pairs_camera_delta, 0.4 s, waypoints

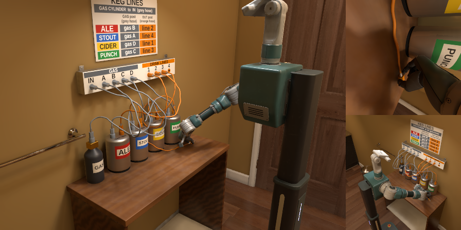R 111 169 1725, 58 49 66, -73 -5 68, 6, tips 16 33 124, 15 64 126, 6 43 74, -10 40 66, -21 39 59. Base. Camera 727, 1 -95 -32

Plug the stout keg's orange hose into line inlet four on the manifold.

position x=+3 y=+5 z=+0 rotation rx=-0.7 ry=+0.2 rz=-0.4 grip=-6 thumb thumb_x=+5 thumb_y=+40 thumb_z=-21 index index_x=+9 index_y=-42 index_z=-24 middle middle_x=+0 middle_y=+0 middle_z=-5 ring ring_x=+0 ring_y=+0 ring_z=-5 little little_x=+1 little_y=+1 little_z=-4 | base forward=+0 left=+0 turn_left=+0.0
